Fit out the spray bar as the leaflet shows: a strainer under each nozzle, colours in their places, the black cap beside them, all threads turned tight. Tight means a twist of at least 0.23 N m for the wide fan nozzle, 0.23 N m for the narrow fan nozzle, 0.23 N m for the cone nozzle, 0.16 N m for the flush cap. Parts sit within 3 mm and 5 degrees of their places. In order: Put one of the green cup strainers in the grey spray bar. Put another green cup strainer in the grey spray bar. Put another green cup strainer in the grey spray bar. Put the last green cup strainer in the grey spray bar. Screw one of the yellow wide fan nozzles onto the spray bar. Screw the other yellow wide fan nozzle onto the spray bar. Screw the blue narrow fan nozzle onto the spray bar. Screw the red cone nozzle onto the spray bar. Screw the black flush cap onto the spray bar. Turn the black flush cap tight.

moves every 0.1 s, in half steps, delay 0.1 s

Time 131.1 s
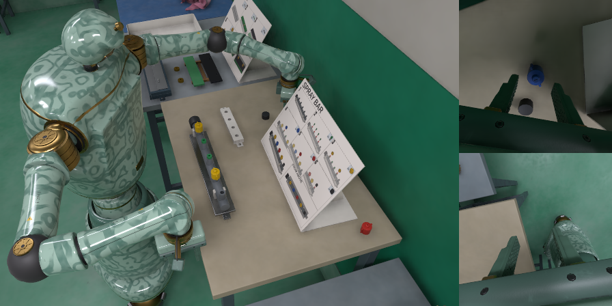C547 R468726361500600500405500468052e399675337 L551750534500600500478500402052e484685560

L498540500
L498544500
L498536500
L498522500
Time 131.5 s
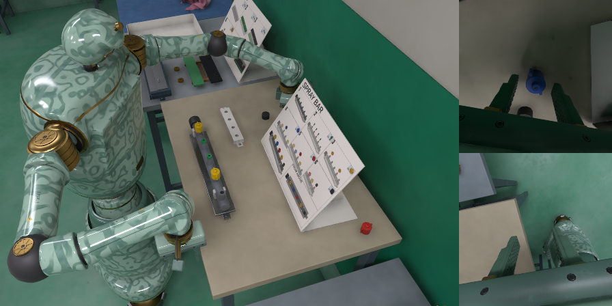C547 R468726361500600500405500468052e399675337 L551758534500600500478500402052e484689559

L500510500500498500500
hold
hold
L498498500500500500460
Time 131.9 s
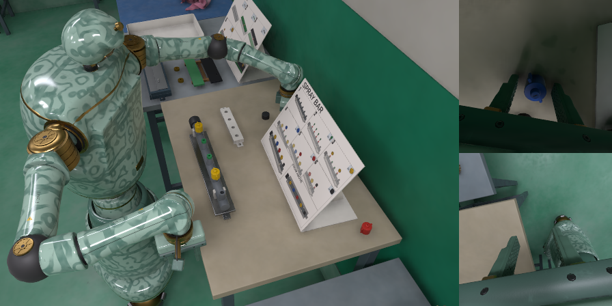C547 R468726361500600500405500468052e399675337 L551760534500600500479500402052e484690558

L500498500500500500460
L500498502500500500460
L500498500500500500490
L498496500500500500490
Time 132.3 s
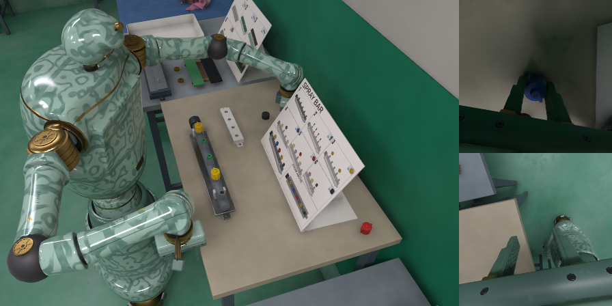C547 R468727361500600500405500468052e399675337 L551760534499600500479500402029e484690558

L498478500500500500490
L492458501e497472518
L466444501e484458549
L434438501
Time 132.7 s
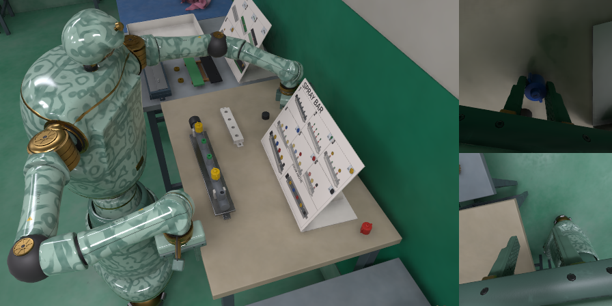C547 R468726361500600500405500468052e399675337 L550754534500600500479500402029e483685563

L410444493500502500500
L403448480500504502500
L404454466500504504500
L407458455500504504500
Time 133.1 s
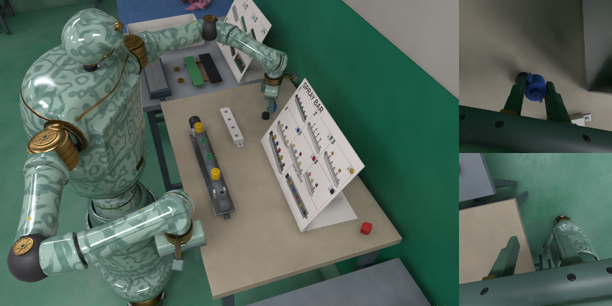C547 R468726361500600500405500468052e399675337 L532743531501600500477501403029e475678577

L408462447500506502500
L410464443500506502500
L411470439500506502500
L413476433500506502500
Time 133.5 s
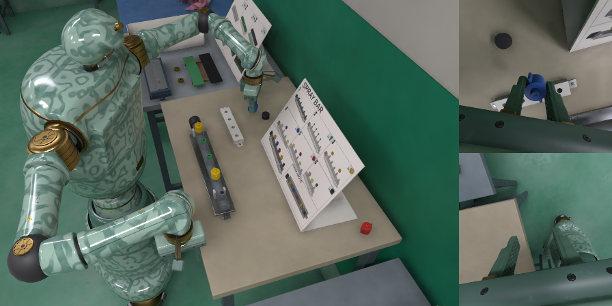C547 R468726361500600500405500468052e399675337 L513735520501600500474501403029e473673580

L415484429498506502500
L416490425498506502500
L418494421500506502500
L420498419500506502500
